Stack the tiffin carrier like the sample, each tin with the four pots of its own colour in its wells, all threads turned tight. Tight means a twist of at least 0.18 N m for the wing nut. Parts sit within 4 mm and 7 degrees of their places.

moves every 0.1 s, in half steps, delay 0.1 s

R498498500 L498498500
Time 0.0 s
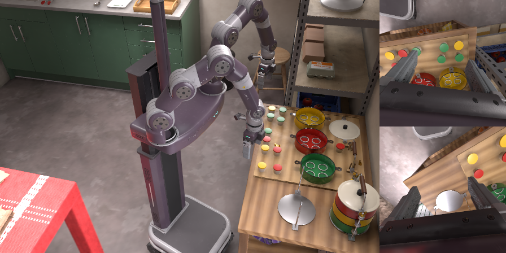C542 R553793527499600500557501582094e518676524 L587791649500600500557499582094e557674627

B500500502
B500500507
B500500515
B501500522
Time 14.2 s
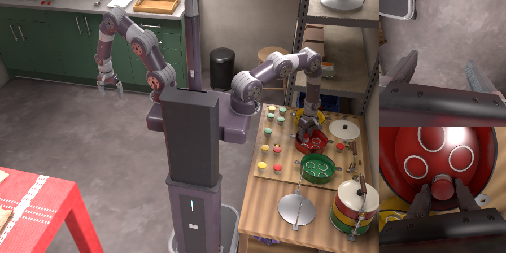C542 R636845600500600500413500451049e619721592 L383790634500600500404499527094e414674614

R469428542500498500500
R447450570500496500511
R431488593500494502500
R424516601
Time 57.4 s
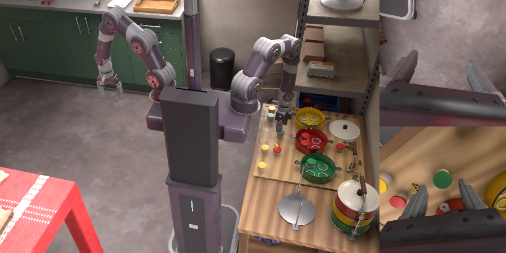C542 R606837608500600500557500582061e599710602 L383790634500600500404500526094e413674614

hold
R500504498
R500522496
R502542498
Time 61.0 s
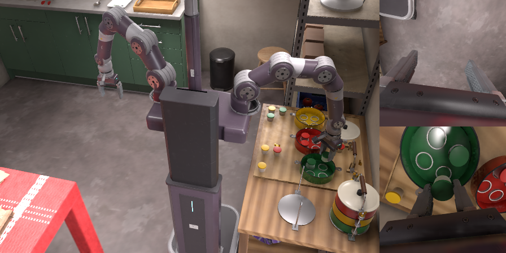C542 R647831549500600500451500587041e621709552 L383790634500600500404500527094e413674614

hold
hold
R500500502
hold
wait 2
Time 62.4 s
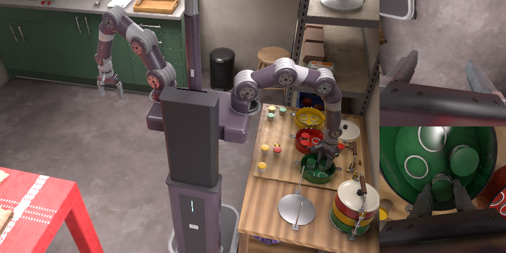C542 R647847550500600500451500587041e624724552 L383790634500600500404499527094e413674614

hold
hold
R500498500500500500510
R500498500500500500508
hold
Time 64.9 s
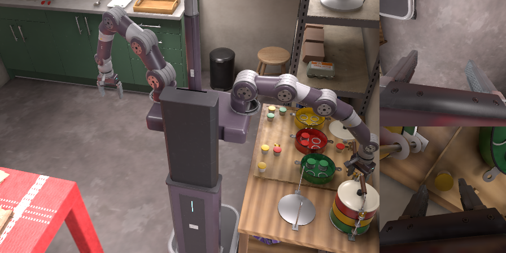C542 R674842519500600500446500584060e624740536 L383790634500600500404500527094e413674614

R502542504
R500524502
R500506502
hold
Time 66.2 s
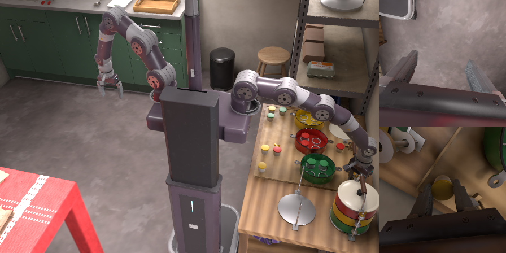C542 R675843520501600500446500584041e623744536 L384790634499600500404499527094e413674614

R477420565500502502500
R467448598
R461482619
R460498629502502502500
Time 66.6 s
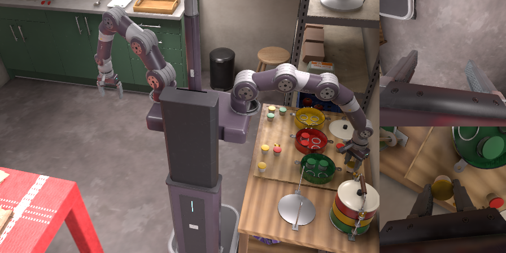C542 R669831539500600499446501584041e625720547 L383790634499600500404499526094e413674614

R460500629
R459500625502502500500
R459500625
R458498629
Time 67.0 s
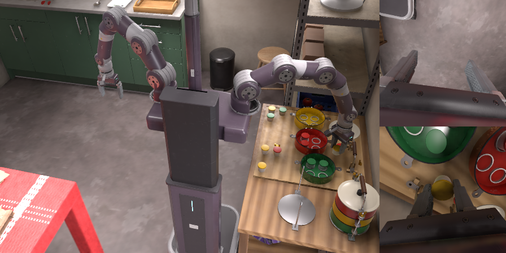C542 R661831566500600499448501585041e624714564 L383790634499600500404499527094e413674614

R458498629502502500500
R459500627
R459500627502502500500
R459500627
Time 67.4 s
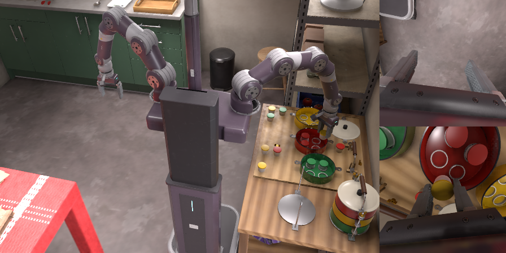C542 R653831594500600499449501586041e619713583 L383790634499600500404499527094e413674614

R459500627502502502500
R461500623
R461500619502502500500
R469498598
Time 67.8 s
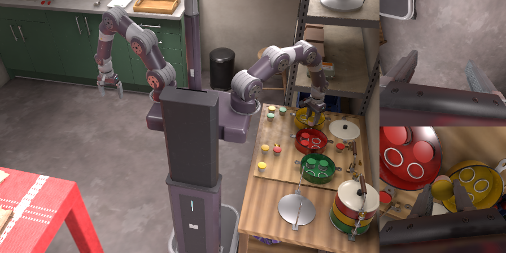C542 R645831620500600499450501587041e612716600 L383790634499600500404499527094e413674614

R477498570
R487498537
hold
hold
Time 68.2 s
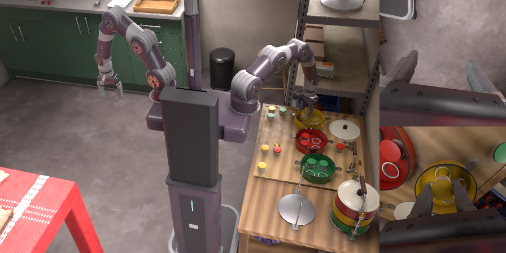C542 R642831630500600499450501587041e609717605 L383790634500600500404500527094e413674614

hold
hold
hold
R500522500
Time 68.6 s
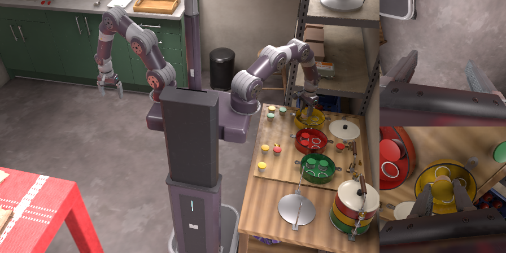C542 R642831630500600500450500587041e609717605 L383790634500600500404500526094e413674614

R502546498
R502554498
R500548498
R500542498
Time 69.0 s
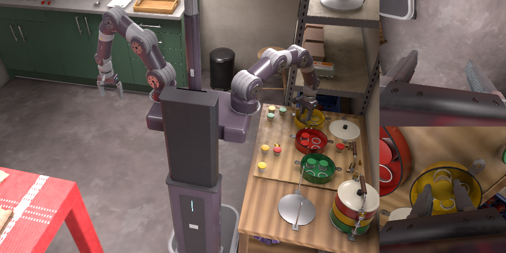C542 R642841630500600499450500587041e610725606 L383790634500600500404500527094e413674614

R500532498
R500516498
hold
R498498498
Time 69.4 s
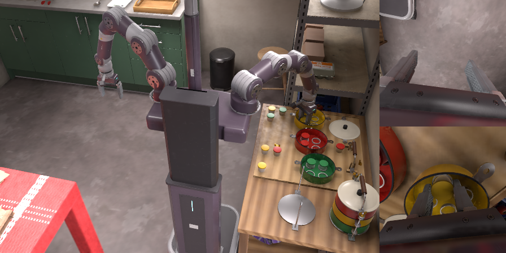C542 R642846630500600500450500587041e610732606 L383790634500600500404500527094e413674614

hold
hold
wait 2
R500498496
hold
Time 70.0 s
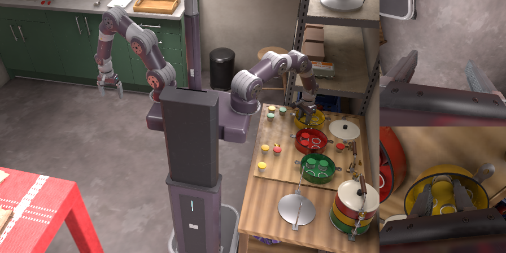C542 R642846630500600500450500587041e610732606 L383790634500600500404500527094e413674614

hold
hold
R500498498500500500510
R500498498500500500508
hold
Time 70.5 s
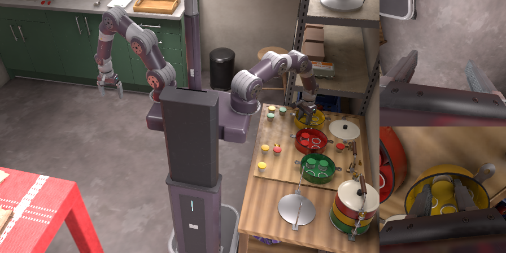C542 R642846630500600500450500587049e610732606 L383790634500600500404500527094e413674614

hold
R498484498
R498456498
R491434507
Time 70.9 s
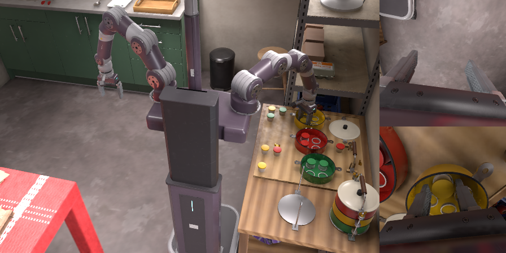C542 R642842630500600500450500587049e610728606 L383790634500600500404499527094e413674614

R474424524500502500500
R452444547500506502511
R433484567500506502500
R424514577500506502500
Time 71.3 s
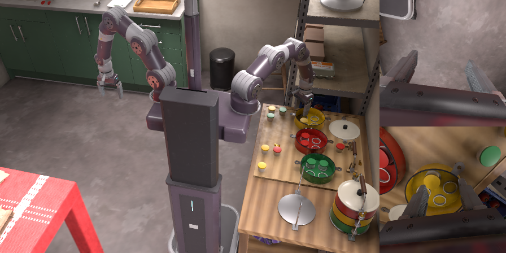C542 R635832637500600500453500588060e606718609 L383790634500600500404499526094e413674614

R426524579500506500500
R435522565502506500500
R448516548502504500500
R468508530502504502500
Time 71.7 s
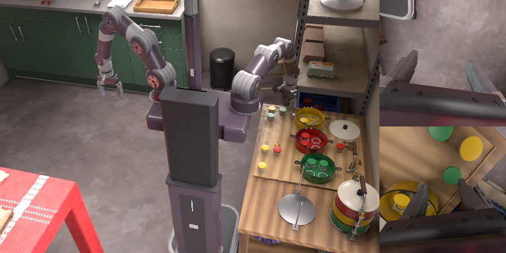C542 R621836653500600499457501590060e596722619 L383791634500600500404500527094e413674614

hold
R500500502502500500500
hold
R500498498
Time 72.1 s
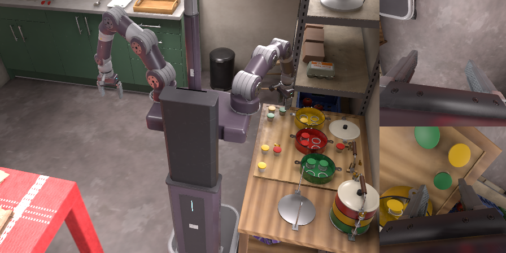C542 R618837656500600500458500591060e593724622 L383790634500600500404500527094e413674614

R500510498
R500532498
R502546498
R502546500
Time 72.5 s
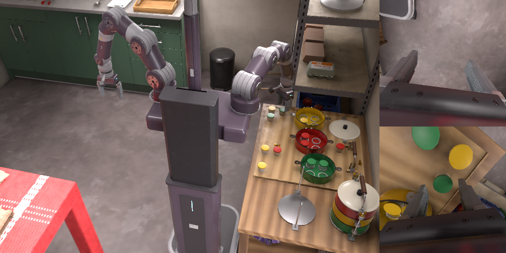C542 R618843656500600500458500591060e594730622 L383791634500600500404500527094e413674614

R502534500
R500514498
R500500498
R500498498
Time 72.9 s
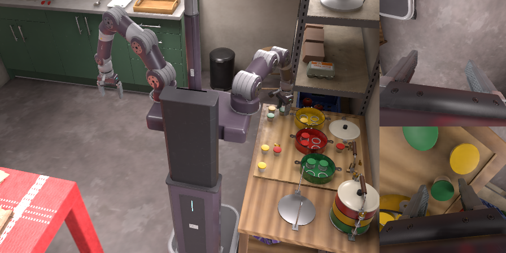C542 R618848656500600500458500591060e594735622 L383790634500600500404500527094e413674614

hold
R500498498500500500476
hold
hold
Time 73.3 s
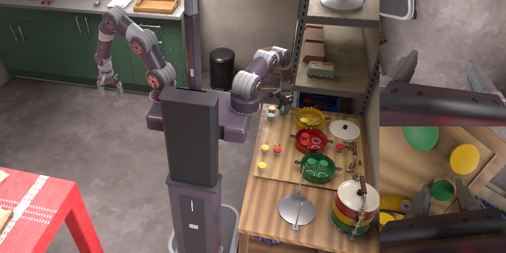C542 R618848656500600500458500591041e594735622 L383790634500600500404500527094e413674614

hold
R500480498
R502450498
R503426480
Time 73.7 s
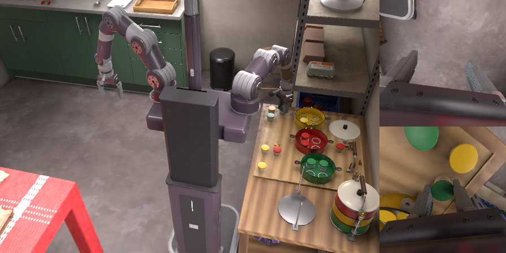C542 R618843656500600500458500591041e594730622 L383790634500600500404500527094e413674614

R506418446
R509434410
R513468381498498502500
R514492365
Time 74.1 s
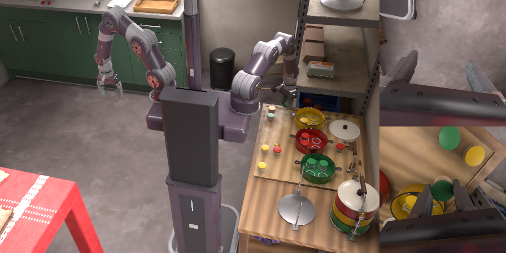C542 R619830643500600501457499590041e596715617 L383791634500600500404500527094e413674614

R514502365498498500500
R514502363498498500500e545474437 Le502500500
R514500363498498500500
R514500363498498500500
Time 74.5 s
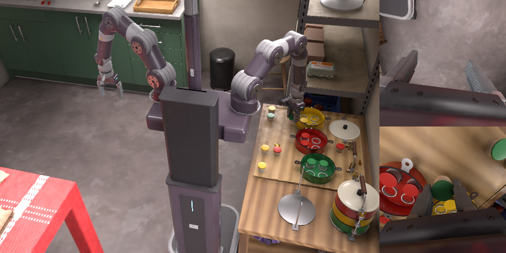C542 R622830610500600501456499590041e607706599 L383790634500600500404500527094e413674614

R514500363498498500500
R514500361498498500500
R512502359498498500500
R512500363498498500500
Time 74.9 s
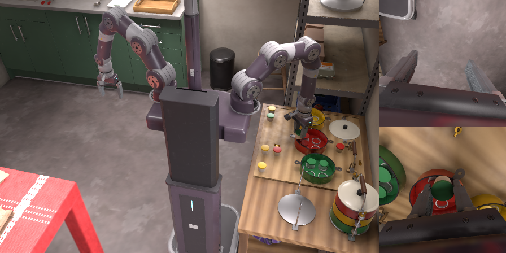C542 R624830585500600500454500589041e613704584 L383790634500600500404500527094e413674614

R516500365
R518498365498498500500
R518498369498496500500
R517498381
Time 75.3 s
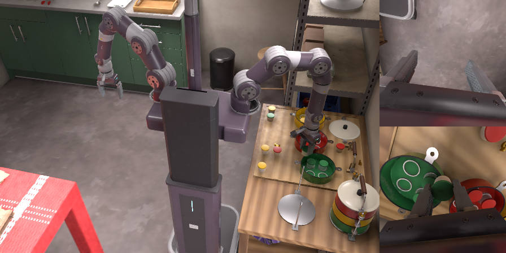C542 R626831556500600500453500588041e617704560 L383790634500600500404500527094e413674614

R513498409
R510498443
R508498475
hold
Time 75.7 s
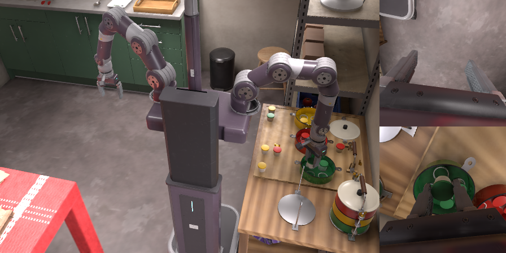C542 R628831540500600500452500588041e619704542 L383790634500600500404500526094e413674614

hold
hold
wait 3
R500500502
hold
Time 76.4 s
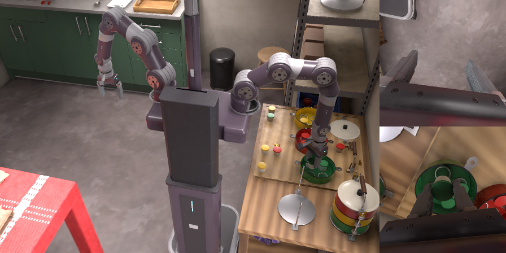C542 R628831540500600500452500588041e619704542 L383790634500600500404499527094e413674614

hold
hold
R500522498
R500546498
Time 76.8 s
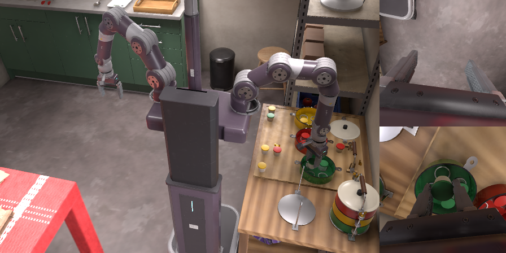C542 R628831540500600500452500588041e619704542 L383790634500600500404500527094e413674614

R502552498
R502548498
R502542500
R502532500
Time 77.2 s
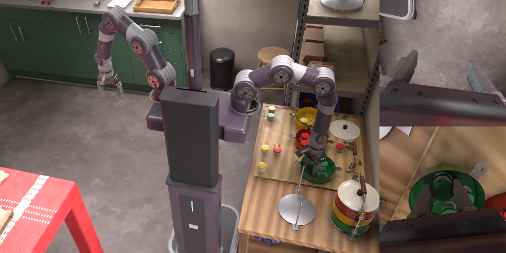C542 R628843539500600500452500588041e619715542 L383790634500600500404499527094e413674614

R500518500
hold
hold
hold
R500498500500498500510
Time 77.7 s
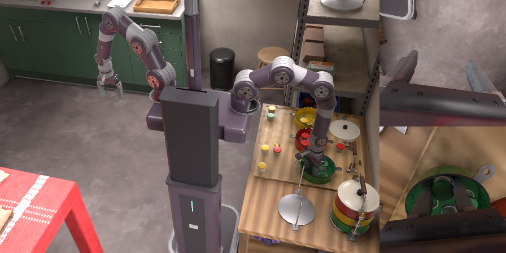C542 R628846539500600500452500588041e619720542 L383790634500600500404499527094e413674614

R500498500500500500508
hold
hold
R500494500
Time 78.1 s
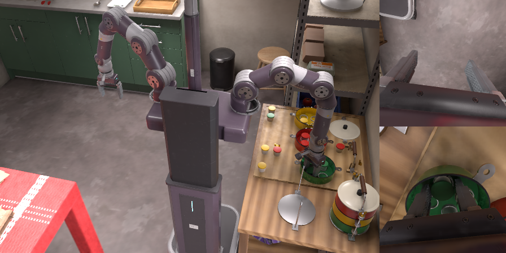C542 R628846539500600500452500588049e619720542 L383790634500600500404499527094e413674614

R500472502
R498444504
R483428519
R463428539500502502511
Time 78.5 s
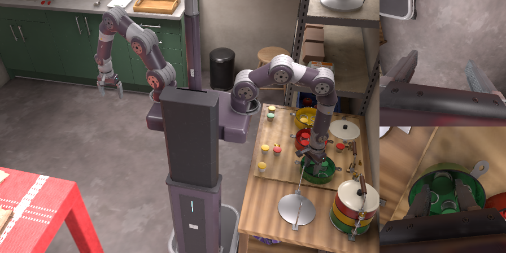C542 R628838540501600500452501588049e617709544 L383790634499600500404499527094e413674614

R443460562
R428498579500504500500
R419516586502504500500
R415520588502506502500
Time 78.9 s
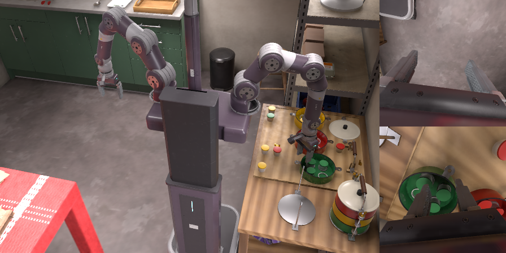C542 R618831552500600499454501589049e607705553 L383790634499600500404499526094e413674614

R419520586
R424518583502504500500e441516566 Le498500500
R437516566502504500500
R452512547
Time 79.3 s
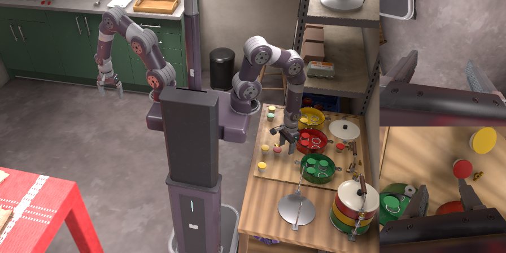C542 R602835570500600499457500590060e591709568 L383790634499600500404499527094e413674614

R458512521
R489504507
hold
hold
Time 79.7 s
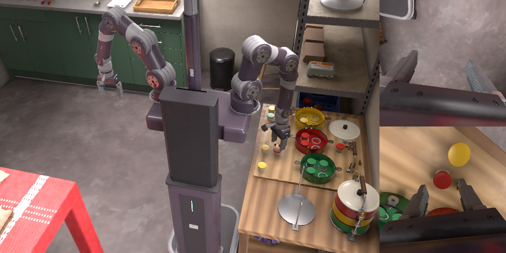C542 R595837577500600500458500591060e589710575 L383790634500600500404500527094e413674614

R502502500
R502522500e516522507 Le498500500
R502542498e525540510 Le496500500
R502550498e527548510 Le496500500
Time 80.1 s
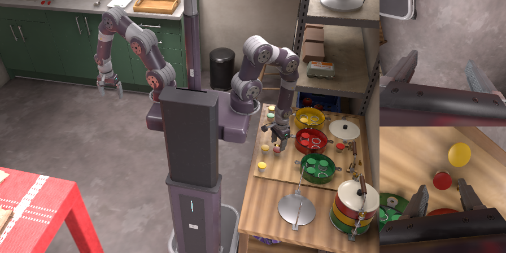C542 R595840577500600500457500590060e593715576 L383791634500600500404500527094e413674614

R502542500e523542510 Le498500500
R502524500e516524507
hold
R498500498
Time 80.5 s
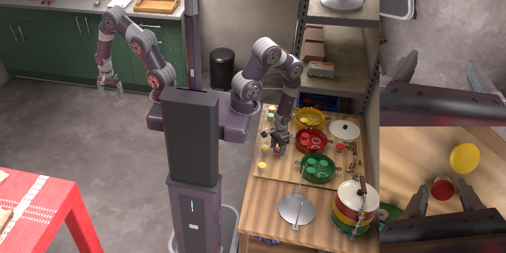C542 R596848577499600500457500590060e596721577 L383790634500600500404499526094e413674614

hold
R500500498500500500477
R502498500
hold
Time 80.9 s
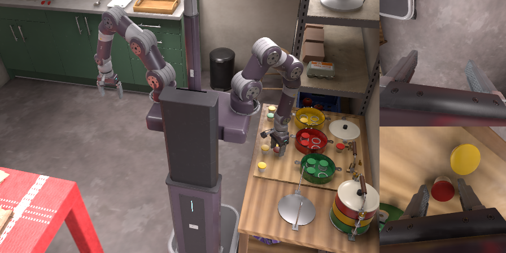C542 R595848577500600500457500590043e596721577 L383790634500600500404500527094e413674614

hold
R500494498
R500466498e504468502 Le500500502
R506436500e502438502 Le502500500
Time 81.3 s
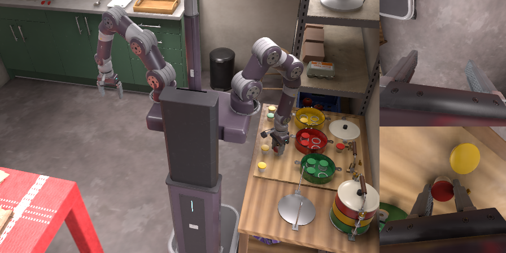C542 R596847577500600500457500590041e596720577 L383790634500600500404500527094e413674614

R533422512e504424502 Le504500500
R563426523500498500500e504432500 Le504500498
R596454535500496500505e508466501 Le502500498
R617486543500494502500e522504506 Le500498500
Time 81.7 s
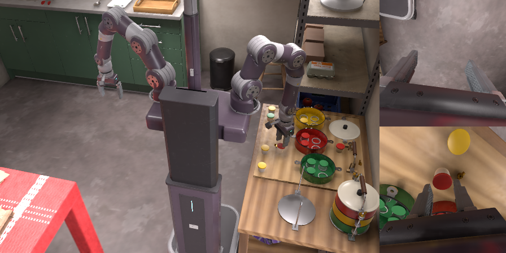C542 R602832579500600500457500590042e597706577 L383791634500600500404500527094e413674614

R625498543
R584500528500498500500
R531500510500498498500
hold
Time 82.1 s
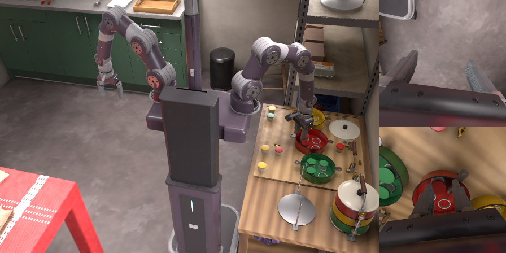C542 R626831587499600500454500589037e603708579 L384790634499600500404499527094e413674614

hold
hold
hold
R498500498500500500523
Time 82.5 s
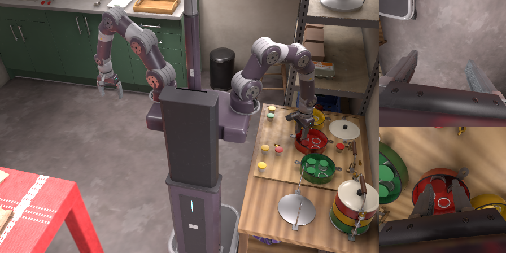C542 R625831587500600500454500589037e603708579 L383791634500600500404500527094e413674614

R481504491
R459510483500502500500
R438514473
R420518468500504500500
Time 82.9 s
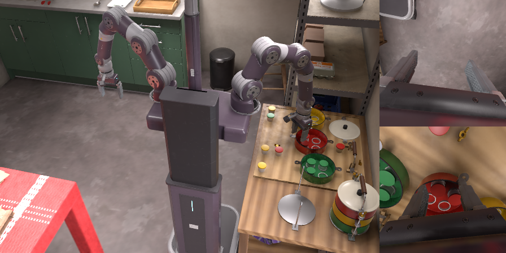C542 R621832585500600500454500589060e601708578 L383790634499600500404499527094e413674614

R418518466e475506490
R424518468500502500500e479508488
R438514473500504500500e496508498 Le500498500
R455510481e510506503 Le502500500
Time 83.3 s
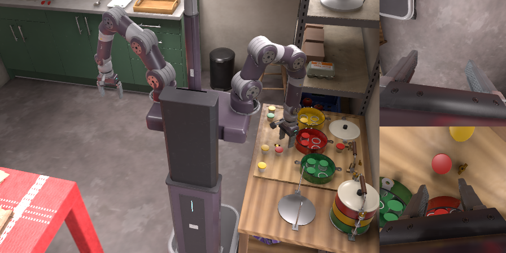C542 R602836578500600500457500590060e597709576 L383790634500600500404500527094e413674614

R479506490
R494502498
hold
hold
